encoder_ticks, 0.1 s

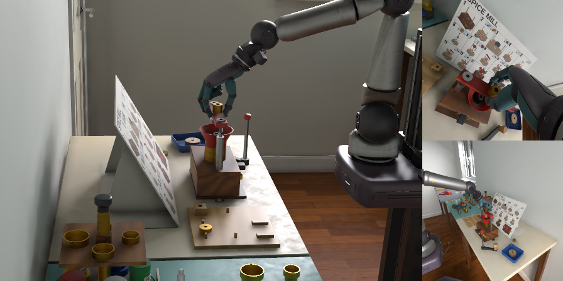R joints -81 3 -82 108 7 34 -5, 515 21 212, 2 1 -100, 100 0 2, 24, tips 15 27 124, 23 66 125, 6 66 126, -10 43 56, -22 42 51. Torso joints 559. Base. Camera 776 1777 801, -13 -93 -35, -99 12 4
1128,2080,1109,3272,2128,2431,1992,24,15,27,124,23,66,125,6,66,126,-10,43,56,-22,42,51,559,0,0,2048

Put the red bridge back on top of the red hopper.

1154,2093,1128,3283,2157,2418,1969,9,17,53,115,22,55,122,6,53,120,-10,43,56,-22,42,51,559,0,0,2048
